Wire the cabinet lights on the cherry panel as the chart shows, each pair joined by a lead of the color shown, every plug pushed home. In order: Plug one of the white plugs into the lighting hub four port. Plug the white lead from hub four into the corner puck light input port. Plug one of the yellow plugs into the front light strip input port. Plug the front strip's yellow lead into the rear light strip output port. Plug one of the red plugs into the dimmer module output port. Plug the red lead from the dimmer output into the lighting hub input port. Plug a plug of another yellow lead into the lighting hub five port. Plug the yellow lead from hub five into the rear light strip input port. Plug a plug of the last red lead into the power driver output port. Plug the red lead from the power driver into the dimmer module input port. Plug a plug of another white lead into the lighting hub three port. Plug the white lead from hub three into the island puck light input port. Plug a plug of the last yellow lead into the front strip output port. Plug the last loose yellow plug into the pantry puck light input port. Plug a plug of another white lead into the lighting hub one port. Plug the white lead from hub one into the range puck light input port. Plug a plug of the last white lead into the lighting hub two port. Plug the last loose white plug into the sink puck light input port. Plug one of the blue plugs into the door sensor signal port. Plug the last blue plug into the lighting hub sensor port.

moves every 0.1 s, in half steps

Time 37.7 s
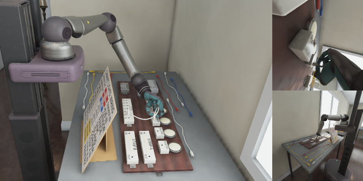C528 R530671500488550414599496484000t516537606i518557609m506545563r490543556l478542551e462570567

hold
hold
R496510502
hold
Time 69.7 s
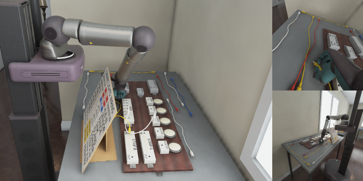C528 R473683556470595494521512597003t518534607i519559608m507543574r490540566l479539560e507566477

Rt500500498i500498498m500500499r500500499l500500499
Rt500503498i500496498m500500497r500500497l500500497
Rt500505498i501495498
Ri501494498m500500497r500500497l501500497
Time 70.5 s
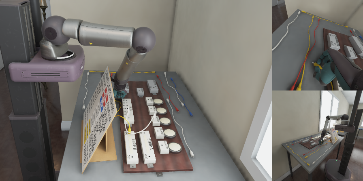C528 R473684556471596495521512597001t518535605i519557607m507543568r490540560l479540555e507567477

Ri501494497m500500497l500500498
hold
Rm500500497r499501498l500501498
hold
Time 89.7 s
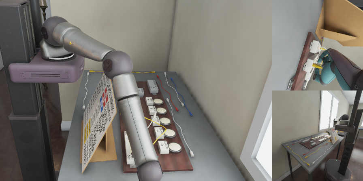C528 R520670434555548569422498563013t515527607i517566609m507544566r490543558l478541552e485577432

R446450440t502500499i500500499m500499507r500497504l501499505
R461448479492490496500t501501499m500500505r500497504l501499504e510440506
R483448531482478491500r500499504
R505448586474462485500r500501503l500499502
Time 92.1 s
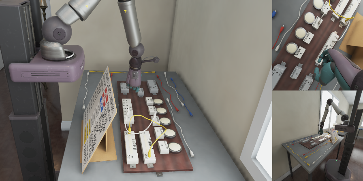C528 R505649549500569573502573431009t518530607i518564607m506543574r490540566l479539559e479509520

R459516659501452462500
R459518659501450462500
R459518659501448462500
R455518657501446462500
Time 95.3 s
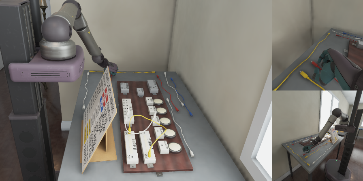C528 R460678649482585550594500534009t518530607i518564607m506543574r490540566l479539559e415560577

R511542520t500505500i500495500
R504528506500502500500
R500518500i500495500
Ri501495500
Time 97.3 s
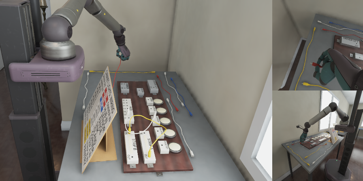C528 R479648649458584535587548488000t517535606i518557608m507544563r490541557l478541552e431541573

R566422442461574519500m500501499r499501499l500501499
R560434434461576519500
R554444428461576521500
R546454421463576523500
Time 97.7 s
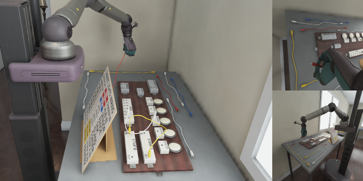C528 R490637639463587534567550445000t517535606i518557608m507545563r490542556l478542551e436542573

R543462415465574527500
R535472407467574531500
R529482399469574535500
R519492391473572537500
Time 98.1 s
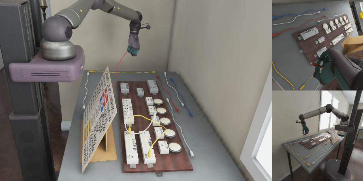C528 R496632626463587533529545416001t517535606i518557608m507545563r490542556l478542551e446544570

R510504382475572541500
R500520374479570545500
R488538372481570547500
R478554375486568552500
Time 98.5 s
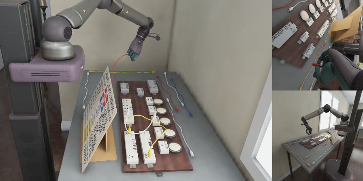C528 R497634607457582538484535408001t517535606i518557608m507545563r490542556l478542551e456542566

R467568387492566554500e569520468
R465580403500564556500e577540466
R464592421504562558500
R468596437506558556500
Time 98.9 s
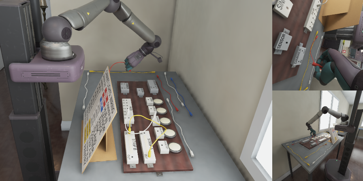C528 R492646591451569554443521421001t517535606i518557608m507545563r490542556l478542551e468546560

R473596453504550552500
R479588467503540544500
R485576480499530536500
R490556488499520526500t502506498i502492495r500501500
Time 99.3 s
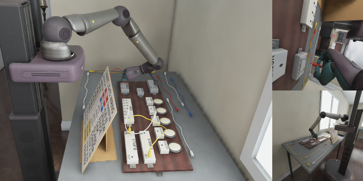C528 R488661586450554567422504438001t517535606i518557608m507545563r490542556l478542551e481561553

R494532494
hold
R498504498500502502500
hold
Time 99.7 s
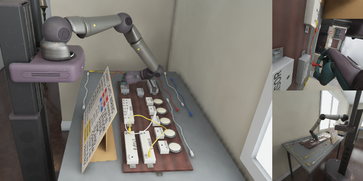C528 R488665585449551569419498442001t518535606i519556608m507545563r490543556l478542551e483567551

hold
hold
hold
hold
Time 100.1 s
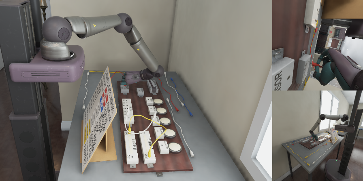C528 R488665585449551569419498442001t518535606i519556608m507545563r490543556l478542551e483567551

hold
hold
R498504498
R498510498
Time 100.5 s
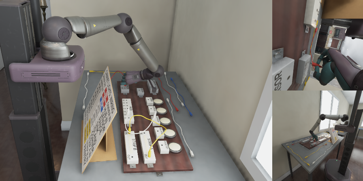C528 R488665585449551569419498442001t518535606i519556608m507545563r490543556l478542551e483567551

R498514498498500500500
R498514498
hold
hold
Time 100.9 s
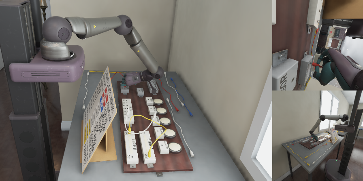C528 R488667585449552569419497442001t518535606i519556608m507545563r490543556l478542551e483569551

hold
hold
R498502498t502509496i501491494m500500501l500499501
Rt503516492i503484489m500499502r500500501l501499501
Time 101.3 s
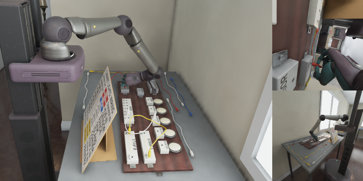C528 R488667585449552569419498442001t518535606i519556608m507545563r490543556l478542551e483569551

R498504498t504522486i504479484m500499501
R498504498t504523486
R498506498i505479483m500500499r500501499
R498506498l500500499
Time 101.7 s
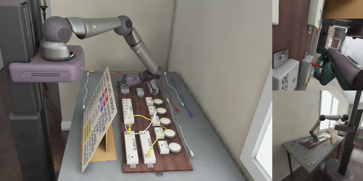C528 R488668585449552569419498442000t517535607i519556608m507544564r490543557l479541552e483570550

Ri505478483
hold
hold
hold
R500508498
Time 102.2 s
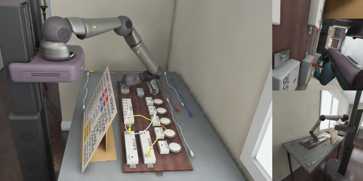C528 R488668585449552569419498442000t517536607i518556608m507545563r490543556l478541551e484570550

R500512498
R500516498
R500516496
R500516496500500498500
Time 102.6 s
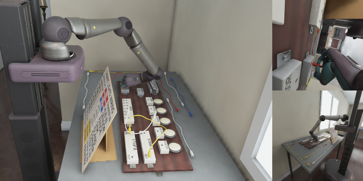C528 R488669585449552569419498442000t516536606i518557609m507545563r490543556l478541551e484572550

R500514496
hold
hold
R500504498t504517491i504482487
R498498498500500500500t502506497i502493496
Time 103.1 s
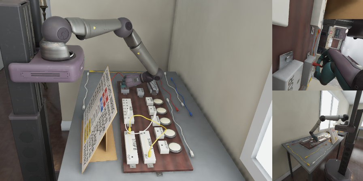C528 R488670585449552569419498442000t516536606i518557609m507545563r490543556l478541551e484572550

Rt500499500i500501500
R500496496t500496501i500503500
R511488482t500494501i499505500e502496498
R521476465t500491499i498510499m500499505r500498503l500500503
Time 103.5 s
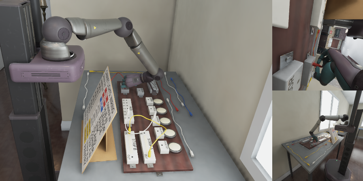C528 R488670584449552569419498442004t516533607i518560609m507545563r490543556l478541551e484572550

R538460441t501494501i499508499m500500506r500499503l500499503
R546452429500498498500t501497500i500504500m500500506r500498507l501498506
R538452439496490490500m500500506r500500504l500499504
R521458461493478480500i500499500m500499505r500500504l500500503
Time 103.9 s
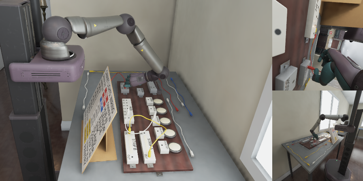C528 R495663575449553568419499441013t517527607i518567608m507544570r490541562l478539556e487566547

R505460478489466468500r500500502l500500502
R496458484489454458500r500500502
R492452486491442454500e414424567
R488450486493434454500t500502500r500499502l501500502
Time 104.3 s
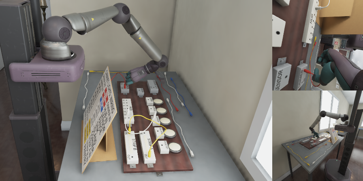C528 R495657571448567553436510424013t517527607i517566608m507543574r490541564l478539558e478554555

R486450488493428458500t500504499i500496499r500499501l501500501
R482452489495424462500t500502500i500497500r500499501
R480454491495420466500t500504498i501496498
R476460495497418468500t500499500i500499500
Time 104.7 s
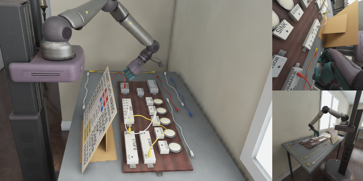C528 R493650569447580530475519405008t517530606i518563607m507543574r490540566l479539559e461543564

R474464497499418468500t500499500i500501500
R470470501501418468500t500499501e371452528
R468476503501418470500e369458522
R468480505503418472500e370462514
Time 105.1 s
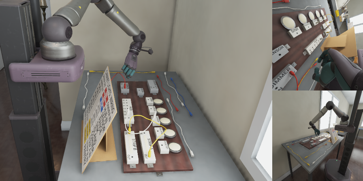C528 R489645568454588507522519404009t517530606i518564607m507543574r490540566l479539559e441534569

R468486507505416474500e376464504
R468488507507416476500e382464496
R466494507507416478500e390466489
R466496509509416480500
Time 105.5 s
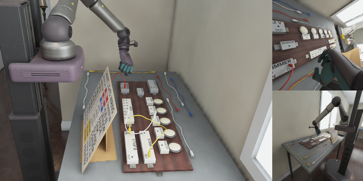C528 R485644569467594491565516426009t517530606i518564607m507543574r490540566l479539559e422528569

R466500509509416482500
R466504509510416486500
R466508509510416490500
R468510509510414492500
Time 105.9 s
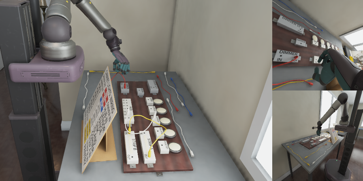C528 R480645570481597484593513465009t517530606i518564607m507543574r490540566l479539559e409523565

R468514507510414496500
R468518505510414498500
R468520503510416502500
R468524503510416506500
